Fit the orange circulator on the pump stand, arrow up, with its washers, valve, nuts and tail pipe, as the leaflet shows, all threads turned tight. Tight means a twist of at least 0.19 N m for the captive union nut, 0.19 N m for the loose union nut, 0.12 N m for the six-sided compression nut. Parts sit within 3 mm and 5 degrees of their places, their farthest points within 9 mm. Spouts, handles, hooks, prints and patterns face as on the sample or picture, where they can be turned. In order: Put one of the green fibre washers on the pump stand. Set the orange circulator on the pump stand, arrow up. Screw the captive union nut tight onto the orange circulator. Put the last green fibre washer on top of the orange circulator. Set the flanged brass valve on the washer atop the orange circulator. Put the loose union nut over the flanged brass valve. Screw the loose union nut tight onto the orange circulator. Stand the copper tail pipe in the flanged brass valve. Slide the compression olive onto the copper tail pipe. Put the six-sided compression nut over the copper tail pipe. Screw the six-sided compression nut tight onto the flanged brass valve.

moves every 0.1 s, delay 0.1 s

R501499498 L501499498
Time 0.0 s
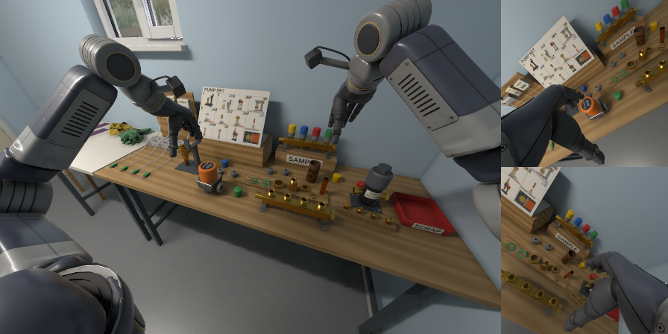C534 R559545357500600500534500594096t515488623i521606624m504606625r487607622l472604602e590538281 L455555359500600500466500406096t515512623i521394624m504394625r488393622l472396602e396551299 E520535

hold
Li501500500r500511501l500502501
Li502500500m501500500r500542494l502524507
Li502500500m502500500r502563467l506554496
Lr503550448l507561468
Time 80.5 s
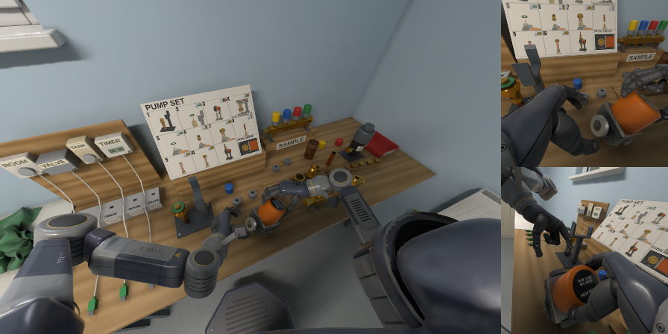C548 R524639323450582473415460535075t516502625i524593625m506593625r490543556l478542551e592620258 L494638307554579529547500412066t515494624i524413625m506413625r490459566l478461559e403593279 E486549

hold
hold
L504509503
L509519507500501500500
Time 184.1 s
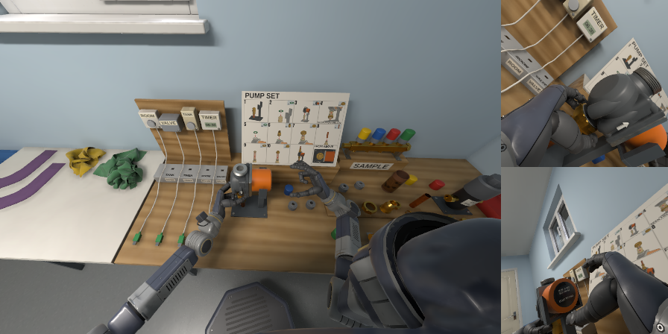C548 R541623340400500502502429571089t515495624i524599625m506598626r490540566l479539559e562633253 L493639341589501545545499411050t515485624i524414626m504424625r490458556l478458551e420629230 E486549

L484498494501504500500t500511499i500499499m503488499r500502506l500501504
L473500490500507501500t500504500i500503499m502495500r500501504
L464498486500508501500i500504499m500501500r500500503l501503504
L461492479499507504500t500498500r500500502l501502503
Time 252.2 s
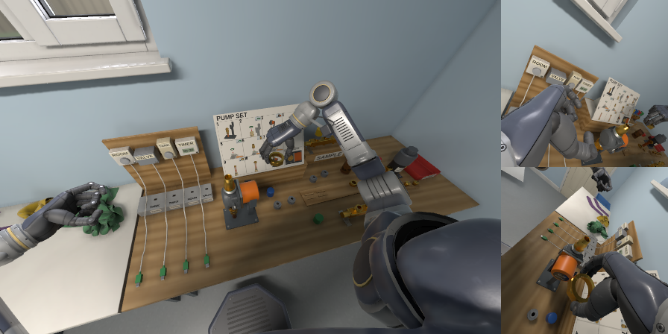C548 R522605352500600500403500476051t516514624i524579625m507579625r490543556l478542551e589593308 L408596304590530532533500406030t516484607i516422607m506456574r490460566l478461559e414625215 E486549

R451499488500469501500e466477529
R451499488500469501500e460476527
R451499488500469500500t500523496m499490497e455474524
R451500488500469500500e449472521
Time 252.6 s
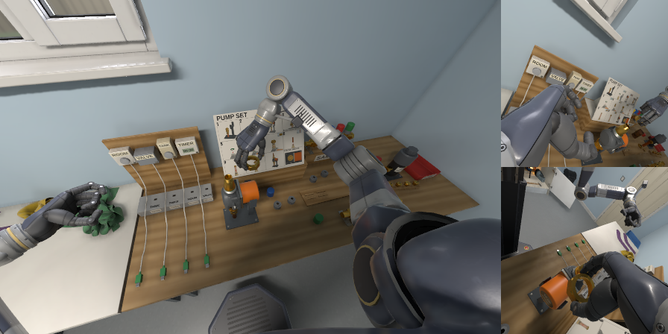C548 R500605347500600499426500433051t516514624i524579625m507579625r490543556l478542551e574583321 L408596304590530532533500406030t516484607i516422607m506456574r490460566l478461559e415625215 E486549

R453499489501469501500e443477515
R455499489501470501500e439479509
R463499490500476500500
R474499493500483500500
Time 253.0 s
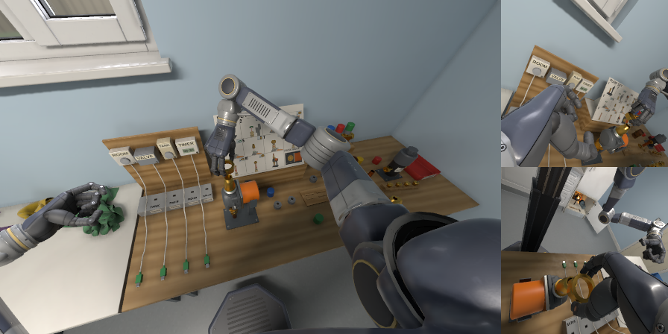C548 R479605343500600500464500407051t515514624i524579625m506579625r490543556l478542551e550572328 L408596304590530532533500406030t516484607i516422607m506456574r490460566l478461559e415625215 E486549

R488499496501490501500
R498499498
hold
hold
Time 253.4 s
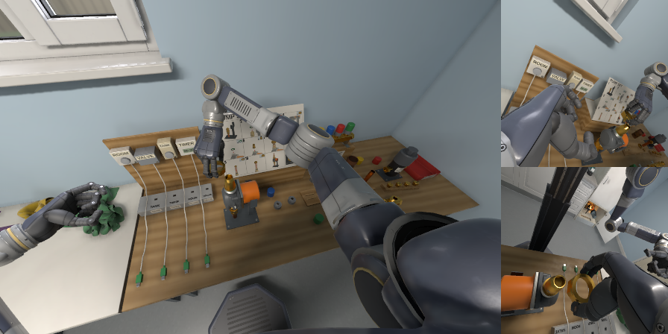C548 R474605342500600500476500403051t515514624i524579625m506579625r490543556l478542551e539569328 L408596304590530532533500406030t516484607i516422607m506456574r490460566l478461559e415625215 E486549

hold
hold
R501499498
R502499497
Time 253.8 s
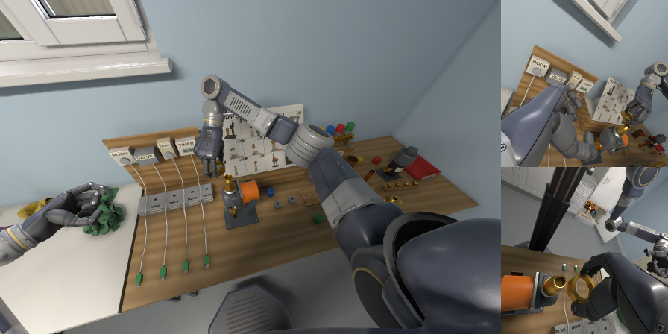C548 R474605342500600500475500403051t515514624i524579625m506579625r490543556l478542551e539569328 L408596304590530532533500406030t516484607i516422607m506456574r490460566l478461559e415625215 E486549

R503500498
hold
hold
hold
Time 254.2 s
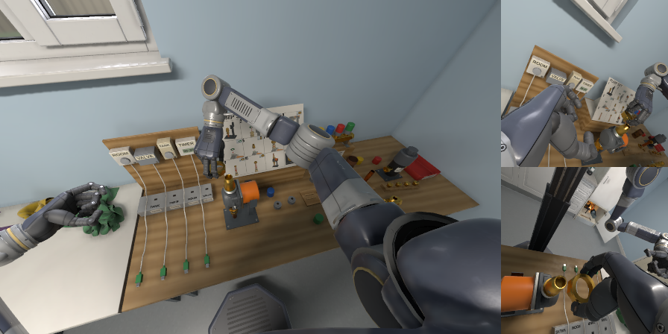C548 R474605341500600500475500403051t515514624i524579625m506579625r490543556l478542551e539570328 L408596304590530532533500406030t516484607i516422607m506456574r490460566l478461559e415625215 E486549

R510500496e510498502
R519502493499500500500e522498503
R522504492e525499502
R520507493e520498502
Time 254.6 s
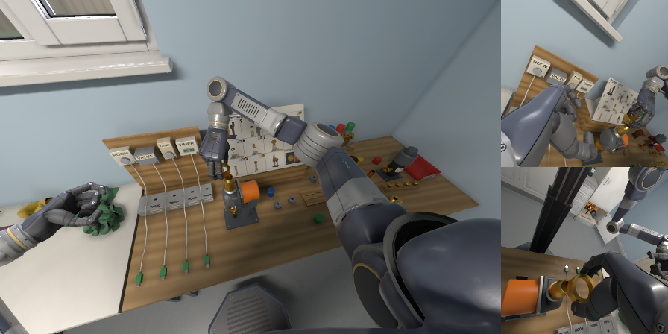C548 R479606340500600500475499403051t515514624i524579625m506579625r490543556l478542551e544569328 L408596304590530532533500406030t516484607i516422607m506456574r490460566l478461559e415625215 E486549

R513513495e513503500
R505519497m501490498e504509499
R500521498500500499500e499510498
R500521499e498510498
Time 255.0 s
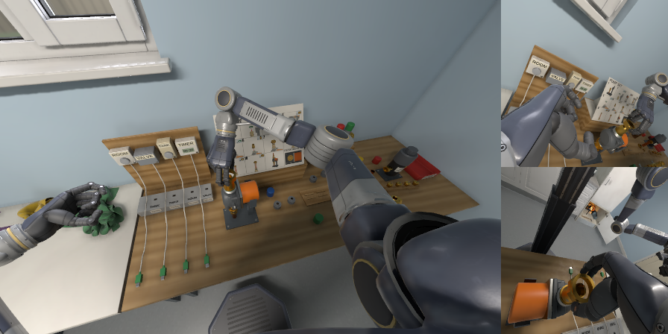C548 R483613338500600499475499403051t515514624i524579625m506580625r490543556l478542551e551571328 L408596304590530532533500406030t516484607i516422607m506456574r490460566l478461559e415625215 E486549

R501521499e499509498
R502520499
R502516499
R501513498
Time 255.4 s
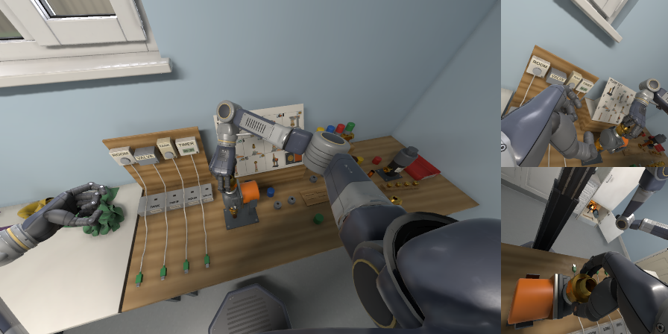C548 R483622338501600499475500403051t515514624i524579625m507580625r490543556l478542551e551575327 L408596304590530532533500406030t516484607i516422607m506456574r490460566l478461559e415625215 E486549

R500510498
R501507498
R501503499
hold
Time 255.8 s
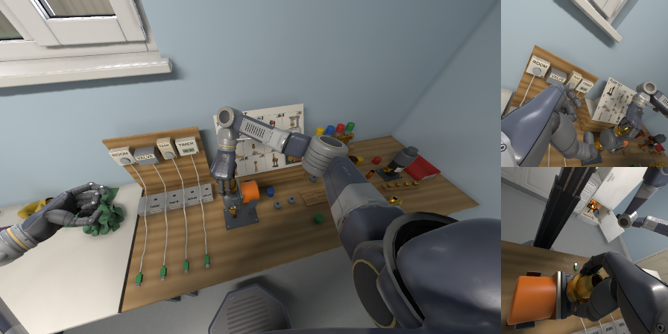C548 R483626338501600500475500403051t514513624i524579625m507579625r490543556l478542551e550578327 L408596304590530532533500406030t516484607i516422607m506456574r490460566l478461559e415625215 E486549

R501500498
hold
Rt503527495i498487498m499489498
R501500497500502501500t503530494i498485498m499487498
R501500497500505501500m499487497
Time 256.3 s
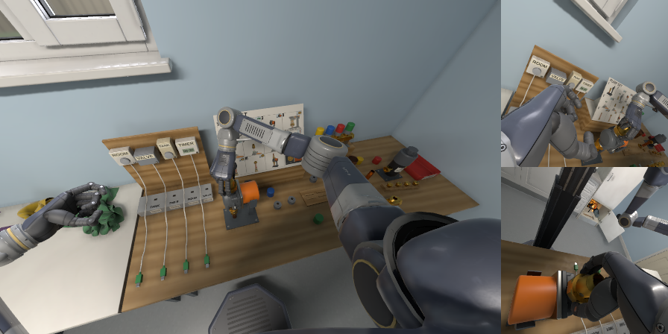C548 R483626338501600500475500403051t515513624i524579625m506579625r490543556l478542551e550578327 L408596304590530532533500406030t516484607i516422607m506456574r490460566l478461559e415625215 E486549

R501500497500511501500t503531493
R500501497500521500500m500488497e520506497
R500501498500536500500
R500501498500549500500e545516487
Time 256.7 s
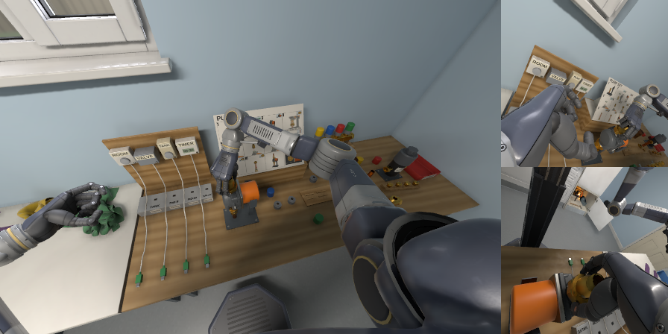C548 R483627338500600500452500412050t515513624i523578625m506578625r490543556l478542551e556580326 L408596304590530532533500406030t516484607i516422607m506456574r490460566l478461559e415625215 E486549

R500501498500555501500
R500501498500555501500e545513481
R500501498500552501500
R500501498499548500500
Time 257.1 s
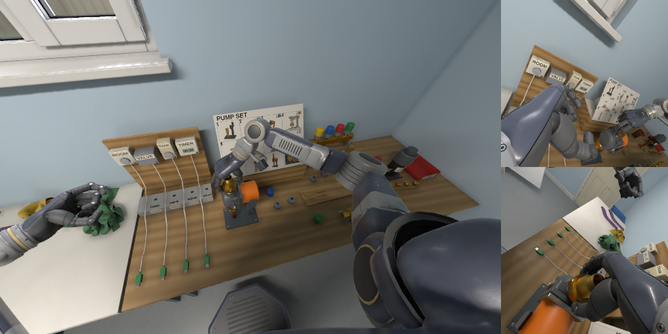C548 R482627338500600501401500483050t514514624i523578625m506579625r490543556l478542551e578586318 L408596304590530532533500406030t516484607i516422607m506456574r490460566l478461559e414625215 E486549

R500500499499546500500e514509489
R500500499500545500500
R500501498500545501500
R500501499500547500500t505530493i498485497m500487497
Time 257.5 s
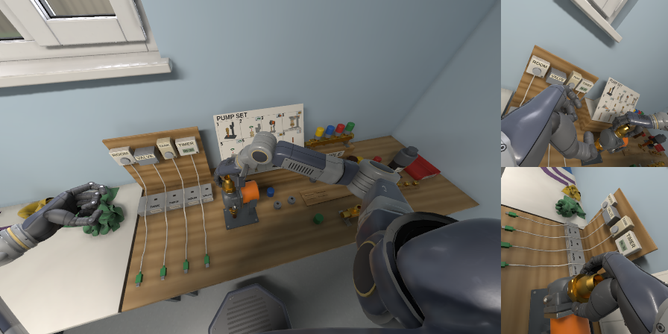C548 R482627338500600500409500541050t513514624i524579625m506580625r490543556l478542551e582589315 L408596304590530532533500406030t516484607i516422607m506456574r490460566l478461559e415625215 E486549

R500501499500548500500
R500501499500551500500e463510510
R500500499500554500500
R501500500500556499500
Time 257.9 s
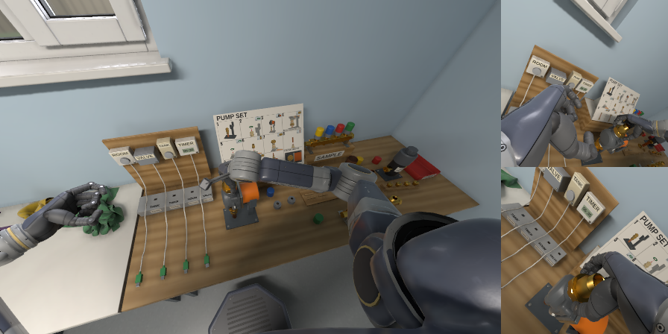C548 R482627338499600499461500592050t515514624i523579625m506580625r490543556l478542551e572593317 L408596304590530532533500406030t516484607i516422607m506456574r490460566l478461559e414625215 E486549

R501500500500556499500e442506505
R501501498500550500500e452487510
R501501498500542500500e466455521
R502500499500539499500e470437523
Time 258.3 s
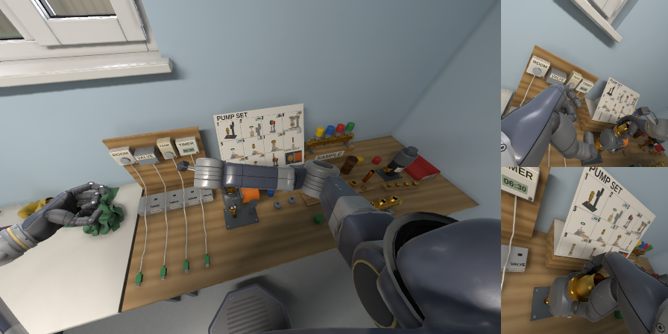C548 R482627338499600500543500590050t515515624i523580625m506580625r490543556l478542551e547588324 L408596304590530532533500406030t516484607i516422607m506456574r490460566l478461559e415625215 E486549

R502500499499544499500e466437515
R502500499499550500500e466447506
R502500499500545501500e472465500
R502500499500533501500e483480498
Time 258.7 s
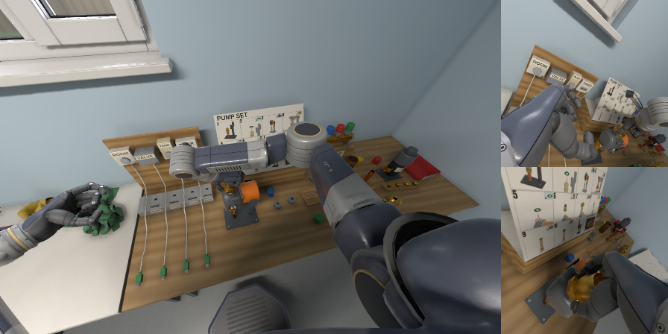C548 R483627339500600501587500549050t516515624i523580625m506580625r490543556l478542551e536568327 L408596304590530532533500406030t516484607i516422607m506456574r490460566l478461559e415625215 E486549

R502500498499518500500
R502500498499507500500
Rt501528494i499483497m500486497
hold
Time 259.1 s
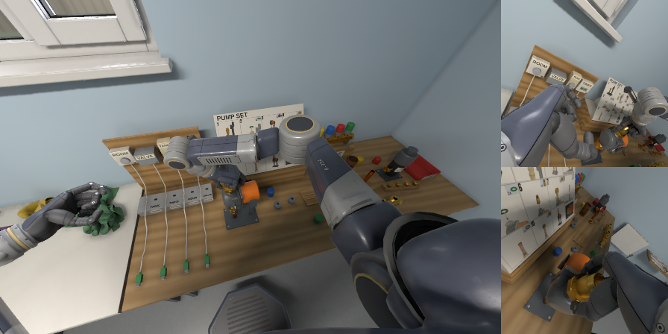C548 R482627338500600500596500527050t516515624i523580625m506580625r490543556l478542551e531563327 L408596304590530532533500406030t516484607i516422607m506456574r490460566l478461559e415625215 E486549

Rt501524495i499486498m500488498
Rt500510499i499494500m500495500
Rt500499500i499501500m500501500
Rt500498500i499502500m500502500
Rt500498500i500503500m500503500
Rt500497500i500504500m500504500
Rt499490500i500510500m500509500r500498503l500499503
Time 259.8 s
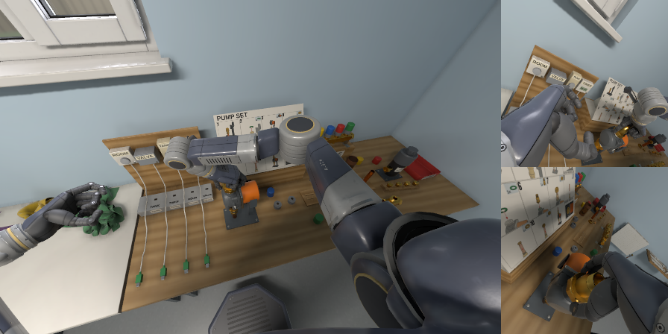C548 R482627338500600500596500527056t517512624i523583625m507583626r490543556l478542551e531564327 L408596304590530532533500406030t516484607i516422607m506456574r490460566l478461559e415625215 E486549

Ri500507500r500497504
R502499500t499494500r500498506l501498506
Rt499499500r500500504l500499503
Rr500500503l500500503
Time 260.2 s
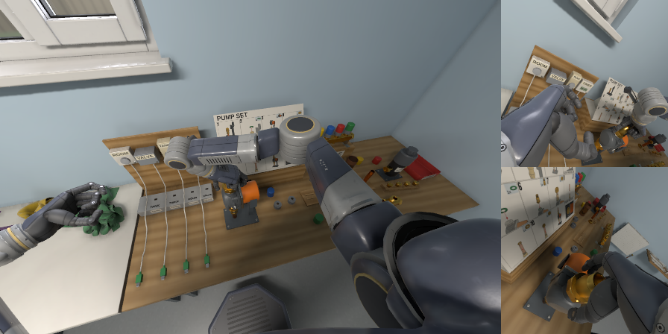C548 R483627338500600500596500527073t516503624i523591625m507591626r490540561l478540556e531564327 L408596304590530532533500406030t516484607i516422607m506456574r490460566l478461559e415625215 E486549

R501499499500499500500r500500502l500500502e500493500
R501500499500497500500r500500502e498491500
R501500499500490500500r500500502e503491501
R501499499500481500500r500500502l501500501
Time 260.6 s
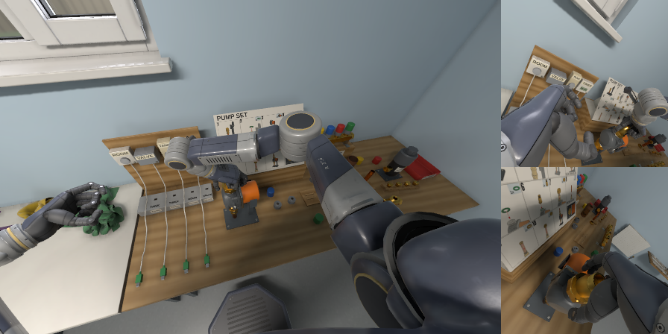C548 R482627338500600500595500531073t515503624i523591625m507591626r490540564l478540558e531561327 L408596304590530532533500406030t516484607i516422607m506456574r490460566l478461559e415625215 E486549

R501499499500467500500
R501499499501453501500e522482504
R502500499501447501500l500499501
R502499499500446500500e538481503
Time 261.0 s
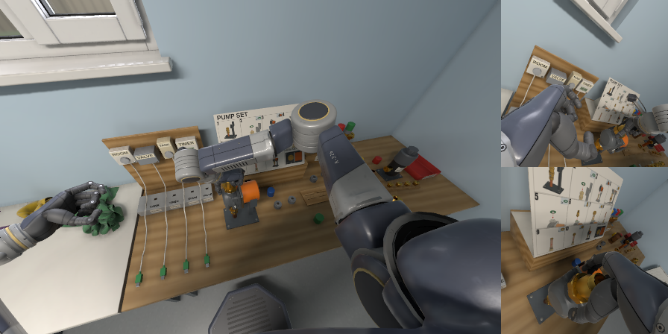C548 R482627339499600500562500578073t515503624i523591625m507591626r490540566l479540559e538556328 L408596304590530532533500406030t516484607i516422607m506456574r490460566l478461559e415625215 E486549

R501499499500445500500
R501499498500445500500e548484497
R501500498500445500500e550484493
R501499498500446500500e550487490
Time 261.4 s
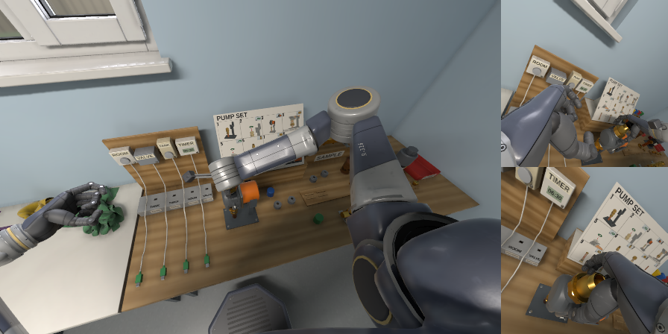C548 R482627338500600500483500599073t515503624i523591625m507591626r490540566l479539560e556548328 L408596304590530532533500406030t516484607i516422607m506456574r490460566l478461559e415625215 E486549

R501499499500452501500e540486488
R501499499500459501500
R501499499500463501500e515483491
R500499500500469501500
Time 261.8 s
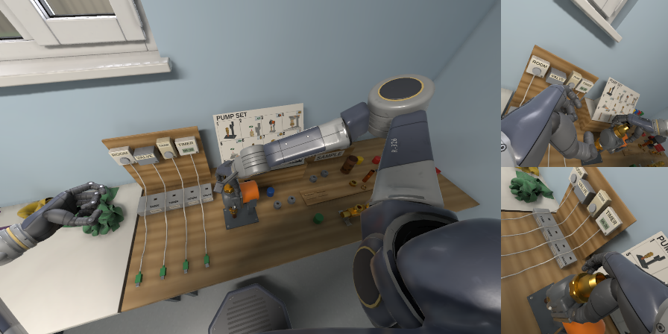C548 R482627337501600500423501564073t515503624i523591625m507591626r490540566l479539560e572542324 L408596304590530532533500406030t516484607i516422607m506456574r490460566l478461559e414625215 E486549

R500499501500475501500
R500499501500477501500e509509499
R501499501501478501500e521535501
R501500499500477500500e522554502
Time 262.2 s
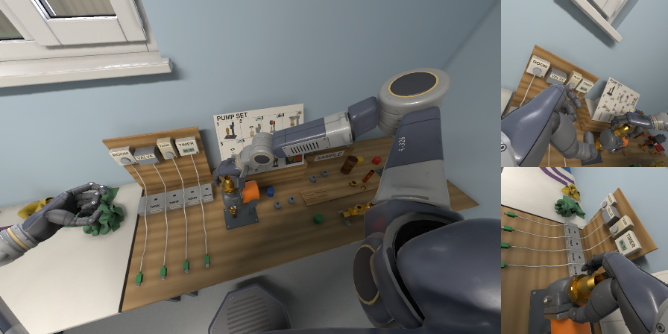C548 R482627338500600500404500526073t515503624i523591625m507591626r490540566l479539560e578543322 L408596304590530532533500406030t516484607i516422607m506456574r490460566l478461559e415625215 E486549

R502499498500471500500e515565501
R502499498500466500500e503570499
R501500499501463500500e490563499
R501501499501456500500
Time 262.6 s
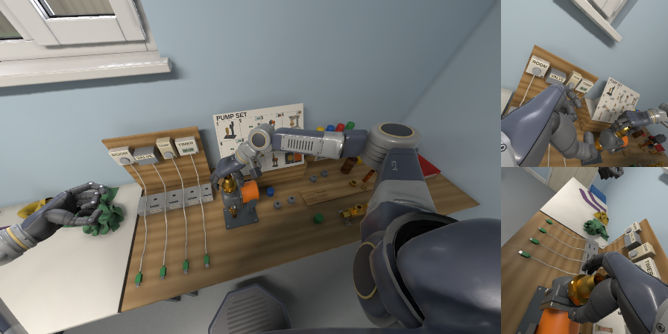C548 R482627338500600499401499486073t515503624i523591625m507591626r490540566l479539560e582565322 L408596304590530532533500406030t516484607i516422607m506456574r490460566l478461559e414625215 E486549

R502501499501448499500
R501499499501445499500
R500499499500446500500e445490514
R501499499500455500500e453484510
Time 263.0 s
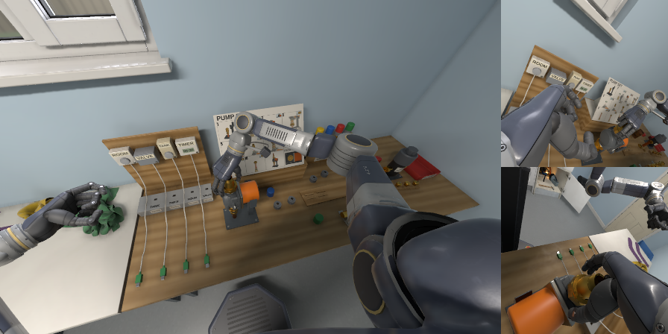C548 R483627338499600499448499415073t515503624i523591625m507591626r490540566l479539560e561574327 L408596304590530532533500406030t516484607i516422607m506456574r490460566l478461559e415625215 E486549

R502499499501468500500
R502499499501483500500m500499500
R502499499501494500500
hold
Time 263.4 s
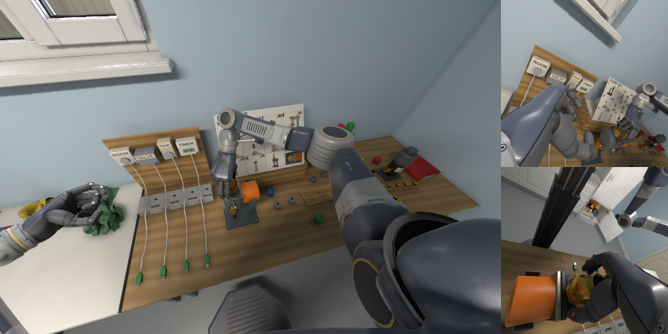C548 R483627338499600500476499403073t515503624i523591625m507591626r490540566l479539560e553571328 L408597304590530532533500406030t516484607i516422607m506456574r490460566l478461559e415625215 E486549

hold
hold
hold
hold
R502500500
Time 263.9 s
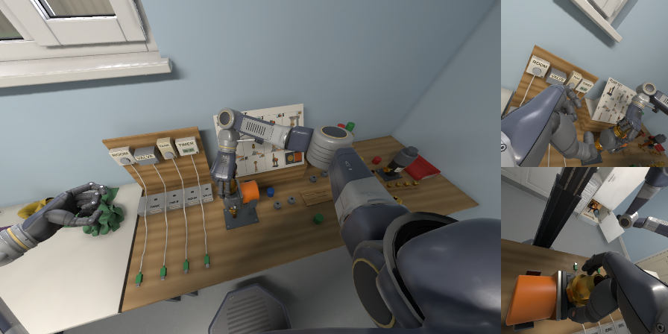C548 R483627338499600500476500403072t515503624i523591625m507590626r490540566l479539560e552571328 L408596304590530532533500406030t516484607i516422607m506456574r490460566l478461559e415625215 E486549

hold
hold
hold
R501499499500500499500t500505500i500495500m500495500
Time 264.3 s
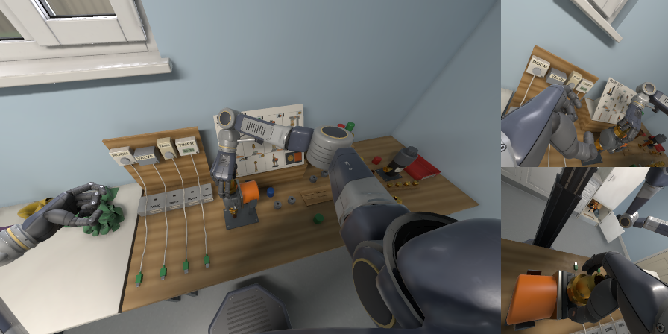C548 R483627338499600500476500403072t515503624i523591625m507590626r490540566l479539560e552571328 L408596304590530532533500406030t516484607i516422607m506456574r490460566l478461559e415625215 E486549

hold
Ri500495500m500495500
Rt500504500i500495500m500495500
Rt500504500i500495500m500495500
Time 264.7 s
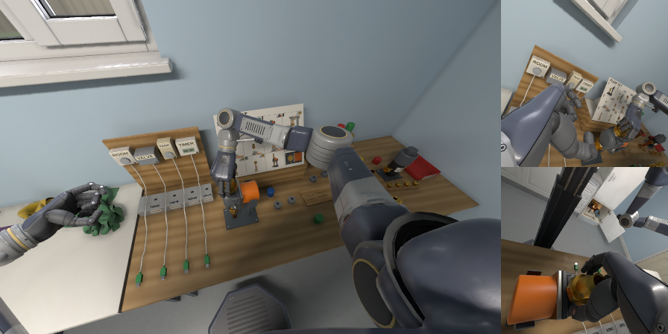C548 R483627338500600500476500403062t515508624i523585625m507585626r490540566l479539560e551571328 L408596304590530532533500406030t516484607i516422607m506456574r490460566l478461559e415625215 E486549

Rt500504500i500495500m500494500
R501499499500502500500t500504500i500495500m500494500
R501499499500505500500t500499500i500495500m500494500
R501499499500512500500i500495500m500499499e510499500
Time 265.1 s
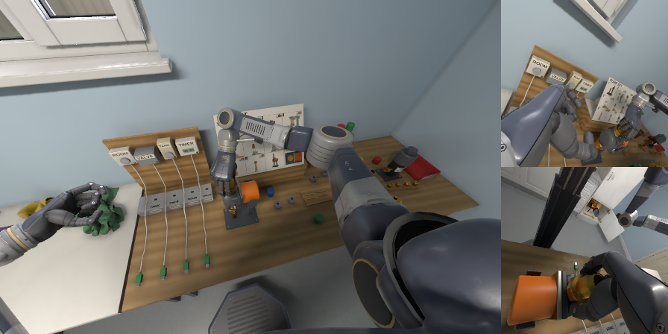C548 R483627338500600500474500404054t515511624i523579625m507579626r490540566l479539560e552571328 L408596304590530532533500406030t516484607i516422607m506456574r490460566l478461559e415625215 E486549

R501500499500521500500t500506500i500498500m499496499
R501500500501535500500t501519498i500495499m499492497r500500498l500501498
R501500500501549500500t502529495i499489498m499486496r500500497l501500497e548505491
R502500499500554501500t503530494i499487498m500486496l501501497
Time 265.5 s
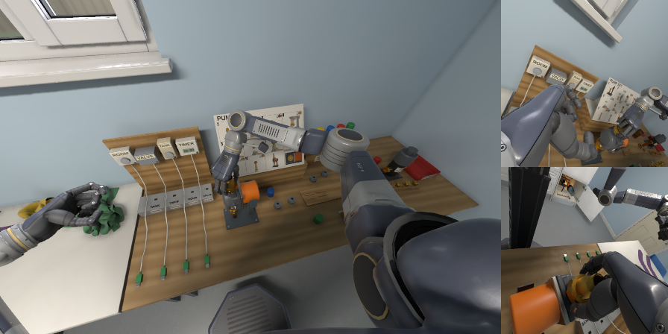C548 R482627338501600501429501430051t515512624i524578625m506578625r490540564l479539558e567572326 L408596304590530532533500406030t516484607i516422607m506456574r490460566l478461559e415625215 E486549

R502499499500554501500t503530494i498485498m500484496r500500497l501501497e544494487
R501499499500548500500i498484497m500483496r500500497e532479491
R501499499500540500500r500500497l500500498
R501499499501536500500r500500497l500500498e510469498
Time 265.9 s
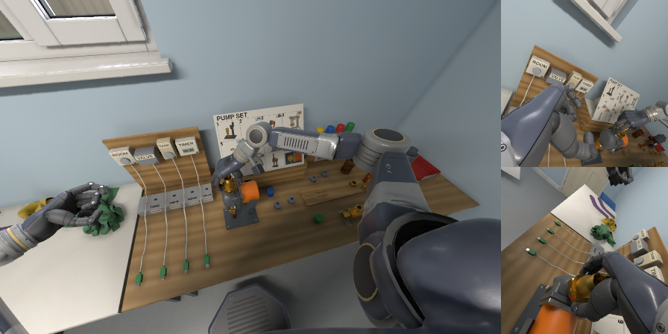C548 R482627338501600500401501488050t515513624i524578625m506578625r490540561l479540555e580569322 L408596304590530532533500406030t516484607i516422607m506456574r490460566l478461559e415625215 E486549

R501499499501533500500
R501499498500530500500r500501497l500501498e495463502
R502499498500529500500
R501500498500529499500
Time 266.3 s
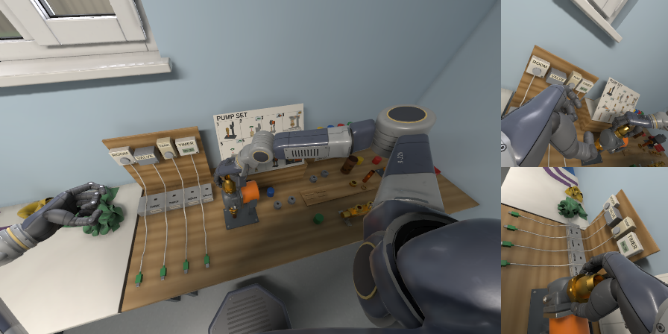C548 R482627338500600499409501541050t515513624i524577625m506578626r490541558l479541552e581552322 L408596304590530532533500406030t516484607i516422607m506456574r490460566l478461559e415625215 E486549

R501500498500533499500r499501499l500501499
R501499499501537500500
R501499499501540500500e473514510
R501500499501547499500r500501499l500500499
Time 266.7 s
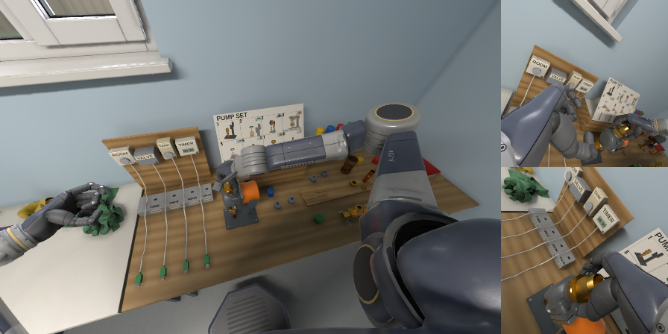C548 R482627338500600499437500577050t514513624i524577625m506578626r490542557l478542552e577554324 L408596304590530532533500406030t516484607i516422607m506456574r490460566l478461559e415625215 E486549

R501500500500553499500e448513513
R501499500500556499500
R501499499501556498500e443515505
R501500498500555498500e446505501
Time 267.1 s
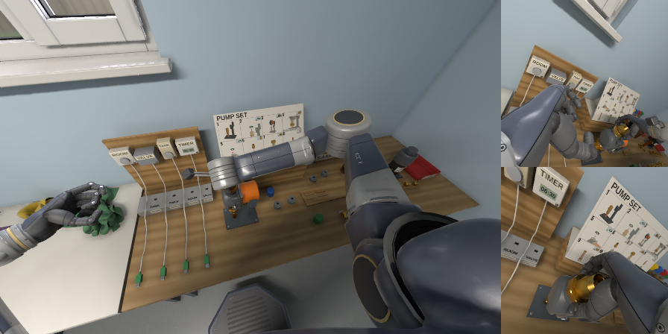C548 R482627339499600499511501599050t515513624i524577625m506578626r490543556l478542551e558561329 L408596304590530532533500406030t516484607i516422607m506456574r490460566l478461559e415625215 E486549

R502500498500555498500e447485498
R502500498500556498500e449470493
R501499498500552499500e456467490
R501499498500541500500e469479491
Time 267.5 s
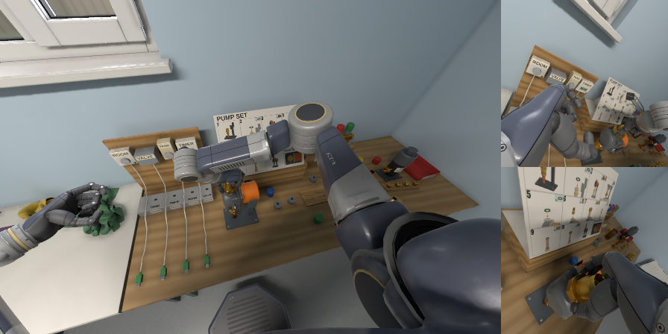C548 R483628339500600500581500559050t515513624i524577625m506578626r490543556l478542551e536556328 L408597304590530532533500406030t516484607i516422607m506456574r490460566l478461559e415625215 E486549

R501499498500528500500e480489493
R501499499500513500500
hold
hold
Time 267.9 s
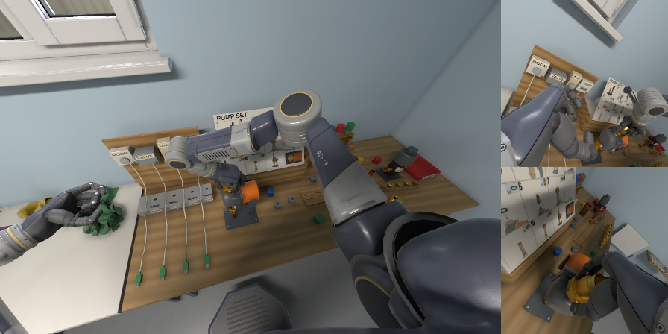C548 R483627339500600500596500528050t515513624i524577625m506578626r490543556l478542551e527549325 L408596304590530532533500406030t516484607i516422607m506456574r490460566l478461559e415625215 E486549

hold
Rt502520497i498490499m500490498
Rt500505500i500498500m500497500
Rt500499500i500501500m500501500
Rt500498500i500502500m500502500
Rt500497500i500503500m500503500
R501499499t500495500i500505500m500505500r500500501l500500501
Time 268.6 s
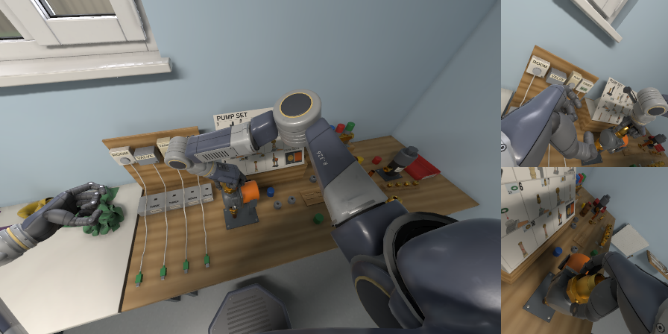C548 R483627339500600500596500528055t515511625i524580626m506581626r490543556l478542551e527549325 L408596304590530532533500406030t516484607i516422607m506456574r490460566l478461559e415625215 E486549

Rt500491500i500511500m500512499r500500503l500499504
Rt500494500i500509500m500509499r500499503l500499503
Ri499505500r500498507l501498505
Rm501500500l500500503
